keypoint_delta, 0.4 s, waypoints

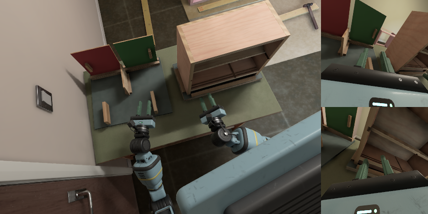R 143 871 339, -23 13 96, 74 -62 26, 36. L -157 847 310, 6 10 99, 98 -18 -4, 36. Base. Camera 1024, -9 94 32, 100 9 0

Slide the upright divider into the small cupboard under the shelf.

R402514499500499501522540498 L509448566456529505455510486 B500500500
